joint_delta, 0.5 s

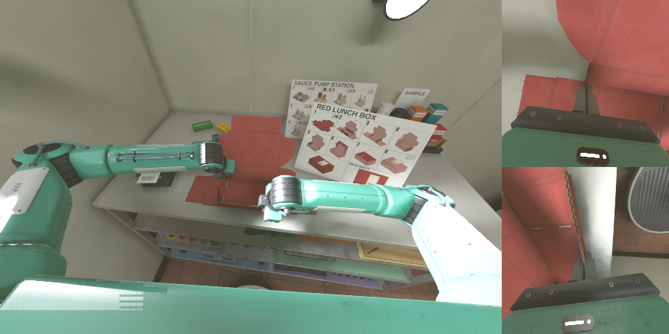R joints 60 31 -83 129 -133 90 4, 435 -34 49, 30 18 -94, -95 5 -29, 3. L joints 78 40 -94 116 49 -76 78, 585 137 66, 47 -3 -88, -5 -100 0, 2. Torso joints 688. Base. Head 3 47. Camera 133 5 598, 67 4 -74, 5 -100 0

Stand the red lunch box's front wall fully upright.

R510496555406696493427497 L477509484528402505538498 B500500500
